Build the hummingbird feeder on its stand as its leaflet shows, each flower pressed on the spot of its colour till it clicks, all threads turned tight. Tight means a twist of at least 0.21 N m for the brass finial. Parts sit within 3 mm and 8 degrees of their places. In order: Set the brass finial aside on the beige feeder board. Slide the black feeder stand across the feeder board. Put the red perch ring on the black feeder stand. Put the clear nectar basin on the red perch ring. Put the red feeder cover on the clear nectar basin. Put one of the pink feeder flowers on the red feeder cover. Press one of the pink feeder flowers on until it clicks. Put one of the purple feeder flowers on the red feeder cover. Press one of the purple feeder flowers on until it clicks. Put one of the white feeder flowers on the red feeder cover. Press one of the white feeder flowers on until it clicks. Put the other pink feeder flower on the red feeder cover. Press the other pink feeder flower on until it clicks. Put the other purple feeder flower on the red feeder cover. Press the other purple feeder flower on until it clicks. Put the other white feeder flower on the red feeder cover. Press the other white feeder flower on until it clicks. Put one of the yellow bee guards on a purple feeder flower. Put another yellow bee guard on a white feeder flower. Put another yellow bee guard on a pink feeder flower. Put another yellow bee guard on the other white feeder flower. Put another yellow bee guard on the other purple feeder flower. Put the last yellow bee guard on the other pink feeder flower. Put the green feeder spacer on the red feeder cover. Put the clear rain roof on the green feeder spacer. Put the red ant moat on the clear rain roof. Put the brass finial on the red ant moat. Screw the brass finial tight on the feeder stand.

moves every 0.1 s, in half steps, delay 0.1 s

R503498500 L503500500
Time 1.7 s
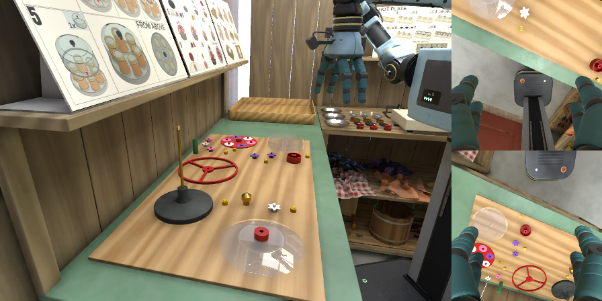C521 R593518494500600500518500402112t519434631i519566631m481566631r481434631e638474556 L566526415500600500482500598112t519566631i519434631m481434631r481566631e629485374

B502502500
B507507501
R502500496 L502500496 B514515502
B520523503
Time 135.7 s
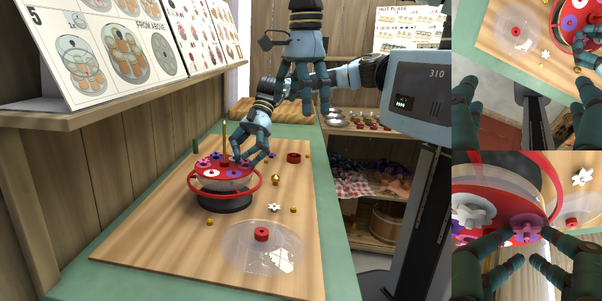C521 R510570420462575445582500443031t519477631i519524631m481510627r481490627e564538519 L536526389500600500475500597112t519566631i519434631m481434631r481566631e602485351

Ri500501500m500511503r500488503
R501496499i500499500m500507501
R501486499m500504501r500496501
R500474500i500499500e494484497
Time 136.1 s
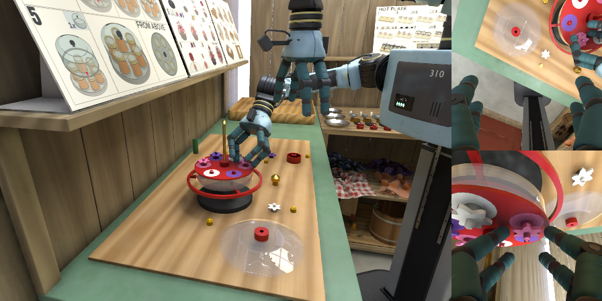C521 R510570420462575445582500443039t519472631i519528631m481524630r481475631e564538519 L536526389500600500475500597112t519566631i519434631m481434631r481566631e602485351

R503476500m500502500
R503484500r500499500
Rm500501500
hold
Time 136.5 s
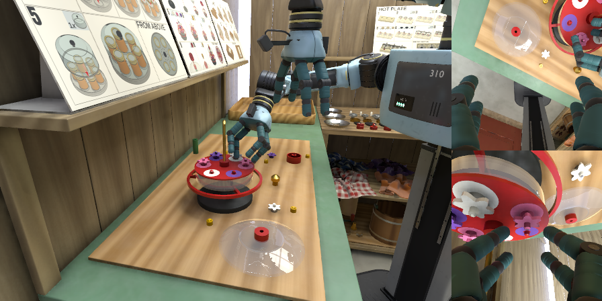C521 R510567420462575445582500443039t519472631i519527631m481527631r481474631e564536519 L536526389500600500475500597112t519566631i519434631m481434631r481566631e602485351

hold
hold
hold
R501500501
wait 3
Rt500506500i500494500m500495500r500506500
Rt500512500i500488500m500489500r500512500
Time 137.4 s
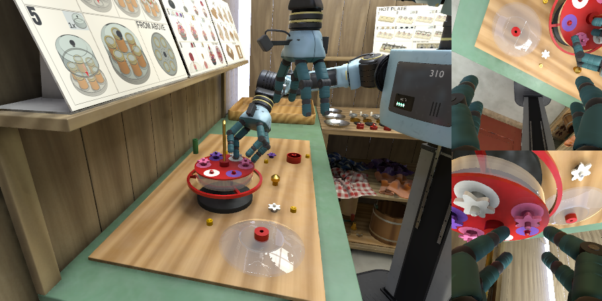C521 R510567420462575445582500443038t519473631i519527631m481527631r481473631e564536519 L536526389500600500475500597112t519566631i519434631m481434631r481566631e602485351

Rt500512500i500488500m500489500r500512500
Rt500505500i500495500m500494500r500505500
Rt500509497i500487496m500486496r500514495
Rt500503500i500496500m500496500r500504500
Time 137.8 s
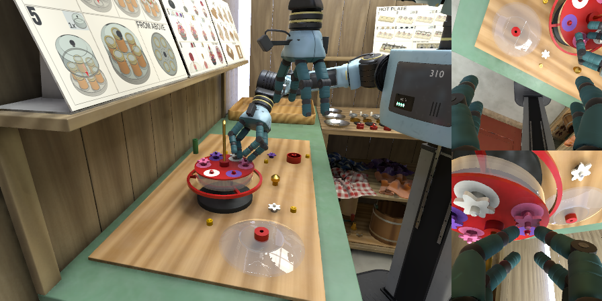C521 R510567420462575445582500443016t519484631i519516631m481517631r481484631e564536519 L536526389500600500475500597112t519566631i519434631m481434631r481566631e602485351

Rt500509497i500486495m500487495r500514495
Rt500519490i500473484m500474484r500527484
R503500500t500504499i500494498m500494498r500506498
R504506502t500493503i500509504m500507503r500492503
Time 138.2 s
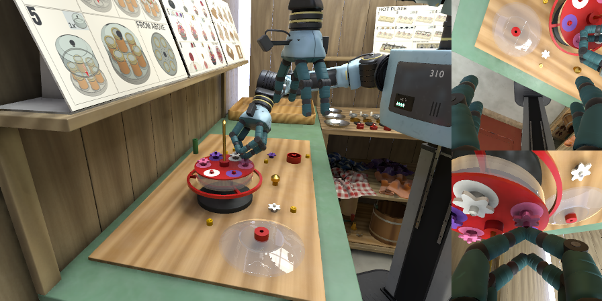C521 R510567420462575445582500443000t519494628i519504627m481506627r481495628e564536519 L536526389500600500475500597112t519566631i519434631m481434631r481566631e602485351

R504516502i500510504r500491503
R503522500m500506503
R503524500i500505502r500497501
Rt500498501i500501501m500501500r500501500
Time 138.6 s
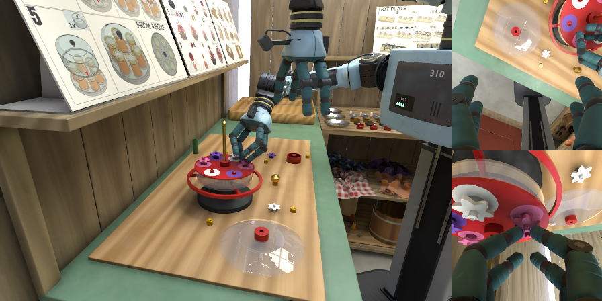C521 R511568421462575445582500443006t518489630i519512630m481512630r481488630e564536519 L536526389500600500475500597112t519566631i519434631m481434631r481566631e602485351

R501520499t500504499i500492497m500490496r500510497
Rt501510496i500484493m500482492r500517492
Rt501513495i500479490m500480490r500520490
Rt501510496i500483492m500487493r500513493
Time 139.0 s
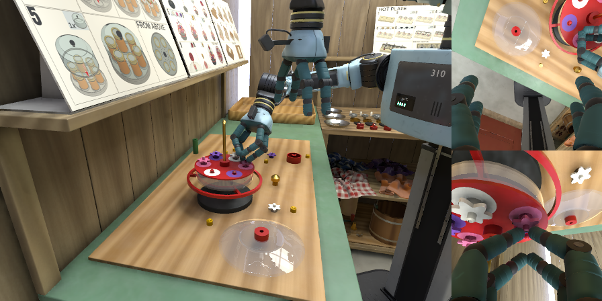C521 R511568421462574445582500443001t518491629i519508629m481506628r481494628e564537519 L537526389500600500475500597112t519566631i519434631m481434631r481566631e602486351

Rt501506498i500489495m500492496r500509496
R500506500t501502500i500496499m500498499r500502499 L505506493502488496500t500488500i500512500m500512500r500488500
R501488501t501501501i500497500m500499500r500501500 L514518482505468490500
R501466507500502500500t501500500i500499500m500499500r500501500 L520530468507446483500t500489500i500511500m500511500r500489500
R502442514499506501500t500501499i500499499 L528536459511428479500t500489499i500510499m500510499r500489499
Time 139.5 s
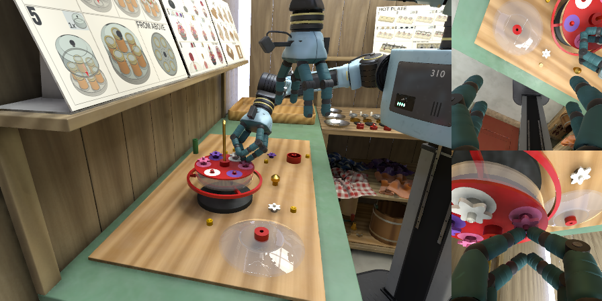C521 R511568421462575445582500443001t518491629i519508629m481507629r481494629e564537519 L537527388502600501470500595098t519557632i519442632m481442632r481558632e602486351

R505432533499510501500t499498499i500502499m500501499r500499499 L534536454514416477500t500489500i500511500m500511500r500489500
R507442556499516501500t500486501i500515501m500514501r500485501 L537534451518412478500t500489500i500511500m500511500r500489500
R503466581500520500500t500482502i500519502m500519502r500481502 L532534449519410480500t500495500i500511500m500511500r500489500
R499490603500524500500i500516502m500517502r500483502 L530538449524410481500t500495500i500504500m500504500r500496500e543524431
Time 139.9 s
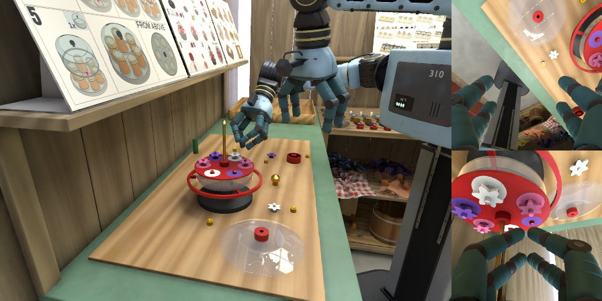C521 R511560424460574446580500440002t518490629i519509629m481508629r481492629e565533523 L541533382511599510436499577076t519545631i519453631m481453631r481547631e605489342

R498512617500526500500t500492501i500510501r500490501 L527542449526410484500t500496500i500504500m500504500r500495500e555526426
R498526623500528500500m500505501r500495501 L528544448528410489500t500495500i500507500m500507500r500493500e569528422
R499538622501526499500m500503500r500497500 L531548445529410493500t500485498i500524496m500524496r500476496
R499546619501526499500m500502500r500498500 L531552442530410497500t500494499i500508499m500508499r500492499
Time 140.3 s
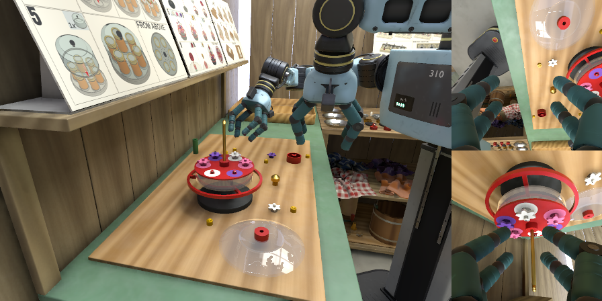C521 R510559444452574453569500428037t518473631i519527631m481526631r481474631e573532536 L546540373509595531404499528061t519538631i519461631m481461631r481538631e614493330

R500546610501522499500t501499500 L533560441530412500500t500504500i500495500m500495500r500505500
R501538596501518501500 L534566439530412503500
R500528578501512501500 L537572437528412507500r500509501
R501518561500508500500 L540578437528410510500
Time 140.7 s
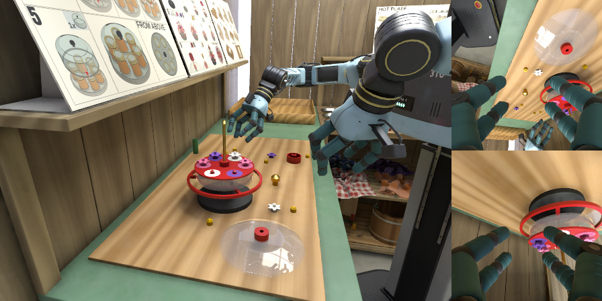C521 R510567462446574460559500420039t519472631i519528631m481528631r481472631e584530546 L550550363488588546403499477054t519536631i519466631m481466631r481534631e631501316

R501508543500506500500 L541576438525416513500
L540572443522424515500
L535560452516440515500
L529546463511456512500
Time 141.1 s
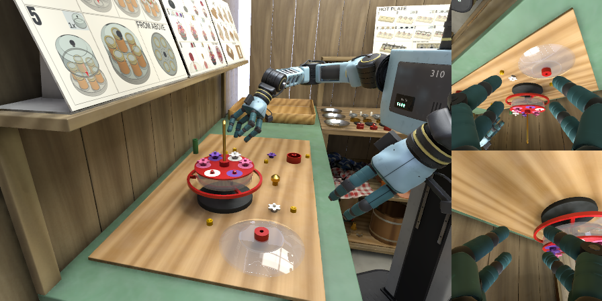C521 R510569471444574462556500417039t519472631i519528631m481528631r481472631e589529550 L556563353459579546426500433060t519538631i519462631m481462631r481538631e653514309

L521528476505472506500
L512514486
L506506495501494501500
hold
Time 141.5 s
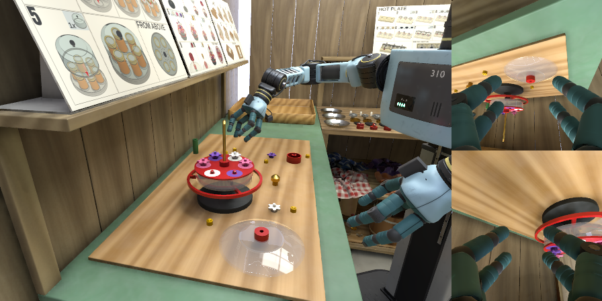C521 R510569471444574462556500417039t519472631i519528631m481528631r481472631e589529550 L560569347446575539441500419060t519538631i519462631m481462631r481538631e664522310

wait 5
L503498500
hold
hold
B501502496
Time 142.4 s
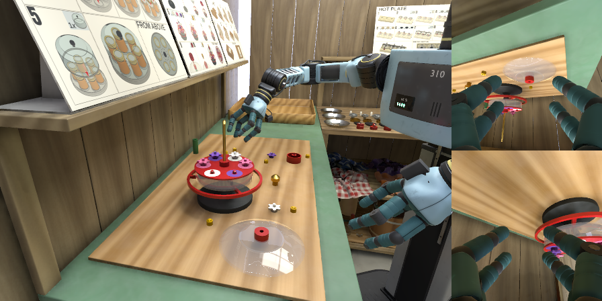C521 R509569471444574462556500417039t519472631i519528631m481528631r481472631e589529550 L560569347446574539441500419060t519538631i519462631m481462631r481538631e665522310

B503510486
B505520471
B508530457
L503502494500500500500 B512538445
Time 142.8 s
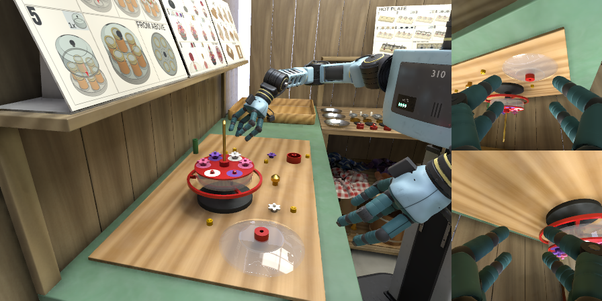C521 R511569474442574465551500414039t519472631i519528631m481528631r481472631e594529549 L554569348448574542437500423060t519538631i519462631m481462631r481538631e659522305

B514545435
B515549429
B516550427
R503500500 B516548429
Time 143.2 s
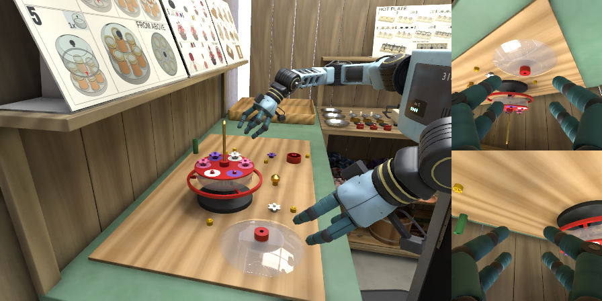C521 R518569480437574476536500407039t519472631i519528631m481528631r481472631e613529539 L539569348456574550425500434060t519538631i519462631m481462631r481538631e633522288

B515545433
L501498501 B513540441
B510533453
B506523467
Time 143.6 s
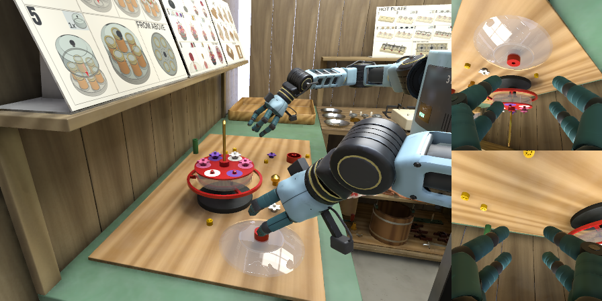C521 R527569486434574490515500401039t519472631i519528631m481528631r481472631e632529526 L519569353468574559412500452060t519538631i519462631m481462631r481538631e601522276

B503512481
hold
hold
hold
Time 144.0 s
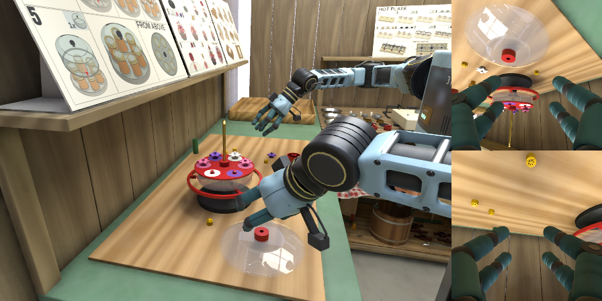C521 R530569488433574493510500401039t519472631i519528631m481528631r481472631e638529521 L516569355471574560410500456060t519538631i519462631m481462631r481538631e590522273

hold
hold
R519514507500506500500
R539528516500514500500
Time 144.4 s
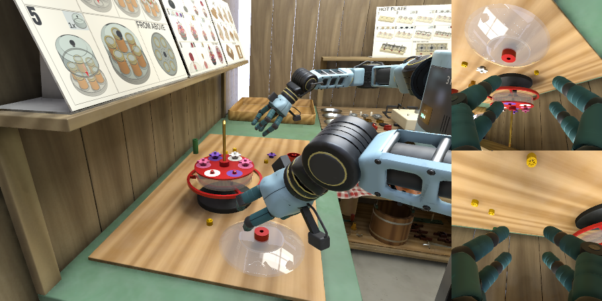C521 R530569488433574493510500401039t519472631i519528631m481528631r481472631e637529521 L516569355471574560410500456060t519538631i519462631m481462631r481538631e591522273

R561540526500528500500
R574542528500538500500
R579548528500542500500
R575554527500542500500
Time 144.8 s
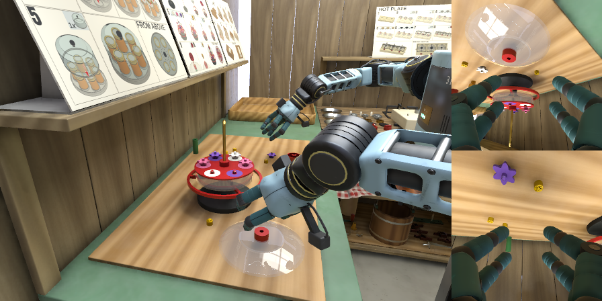C521 R538575492433574502497500400040t519472631i519528631m481528631r481472631e645527521 L516569355471574560410500456060t519538631i519462631m481462631r481538631e591522273

R554560524499536499500
R530560521499530499500
R506554519500520497500
R492544512501512499500
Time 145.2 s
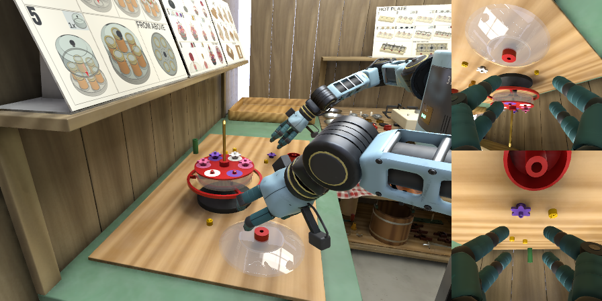C521 R547585497435574517474500403040t519472631i519528631m481528631r481472631e650525521 L516569355471574560410500456060t519538631i519462631m481462631r481538631e591522273

R491526508
hold
R500502500
hold
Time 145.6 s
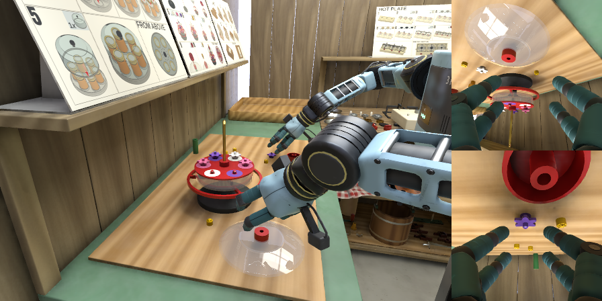C521 R546590498436574520471500404040t519472631i519528631m481528631r481472631e647528521 L516569355471574560410500456060t519538631i519462631m481462631r481538631e591522273

hold
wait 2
R493510504
R485520508
R480528510
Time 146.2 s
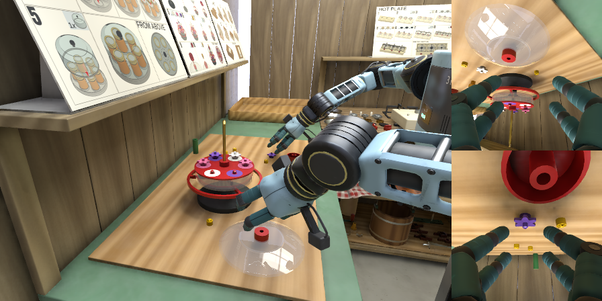C521 R546590498436574520471500404040t519472631i519528631m481528631r481472631e647528521 L516569355471574560410500456060t519538631i519462631m481462631r481538631e591522273

R478528509
R483524508
R488518505
R494510503
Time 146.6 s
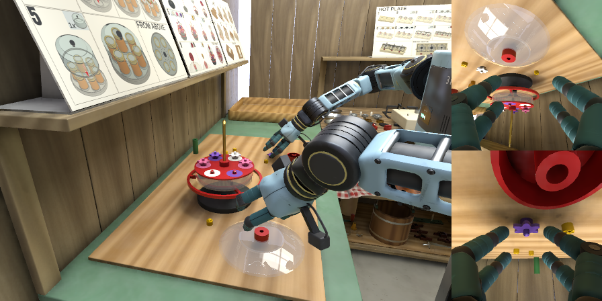C521 R542595500436574520471500404040t519472631i519528631m481528631r481472631e643532521 L516569355471574560410500456060t519538631i519462631m481462631r481538631e591522273

hold
hold
hold
Rt500512500i500489500m500488500r500512500
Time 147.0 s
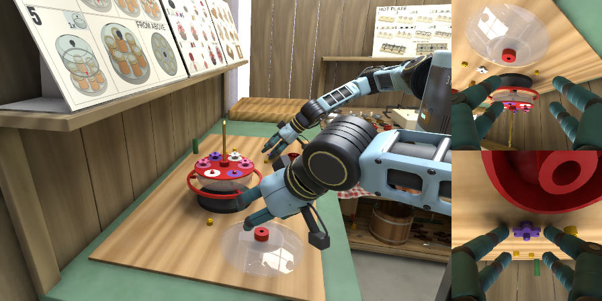C521 R541596501436574520471500404040t519472631i519528631m481528631r481472631e642533520 L516569355471574560410500456060t519538631i519462631m481462631r481538631e591522273

hold
Rt500512500i500489500m500488500r500512500
Rt500500499i500497499m500499499r500501499
Rt500503498i500491497m500497498r500503498
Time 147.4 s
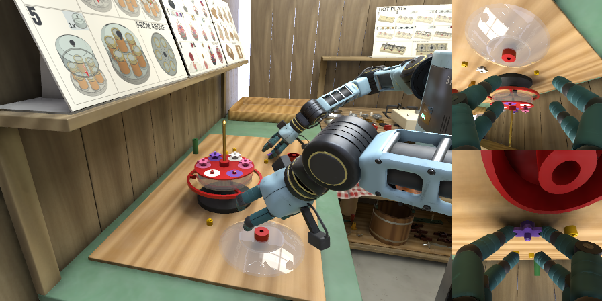C521 R541596500436574520471500404027t519480632i519523632m481517631r481484631e642533520 L516569355471574560410500456060t519538631i519462631m481462631r481538631e591522273

Rt500506496i500486494m500494496r500506496
R500496500i500488495
R501492499t500511497i500486495m500492497r500508497
R501484499i500486496m500495499r500505499
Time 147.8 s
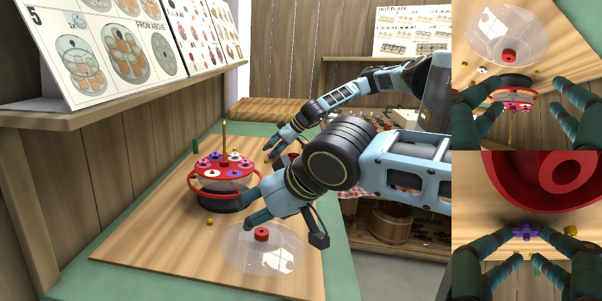C521 R541596501436574520471500404027t519478630i519521630m481513628r481488628e642533520 L516569355471574560410500456060t519538631i519462631m481462631r481538631e591522273

R503478500t500510498
R503472500
R501466501
R501468501
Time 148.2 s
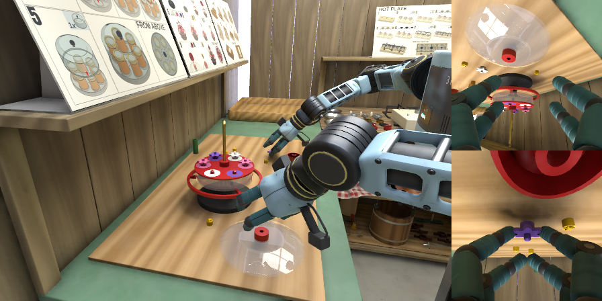C521 R541593500436574520471500404026t519479631i519522631m481508627r481492627e643532521 L516569355471574560410500456060t519538631i519462631m481462631r481538631e591522273

R500478500
R501490499
hold
hold
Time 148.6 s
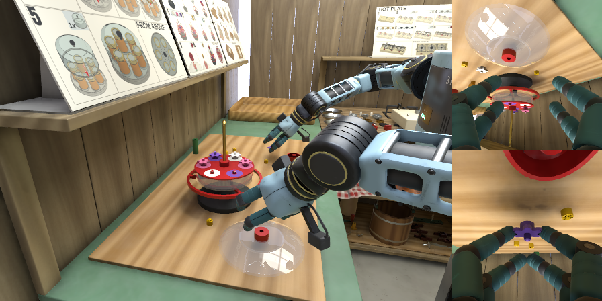C521 R541589501436574520471500404026t519479631i519522631m481508627r481492627e644530521 L516569355471574560410500456060t519538631i519462631m481462631r481538631e591522273

hold
hold
hold
R501500501
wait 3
R503476489
R504452472500498500500
R504430445
R503422417
